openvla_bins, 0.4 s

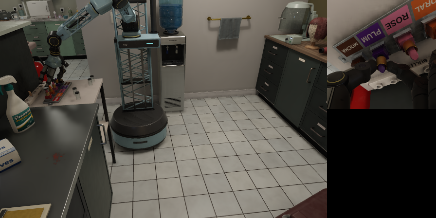R -731 -206 1488, -24 80 55, -44 41 -80, 14, tips 0 -20 175, 30 101 174, 0 18 177, -30 95 176. Base. Camera 1486, -2 -87 -50

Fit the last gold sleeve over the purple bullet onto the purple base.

128 134 131 128 128 128 1 128 128 128 128 128 128 128 128 128 128 128 128 128 128 128
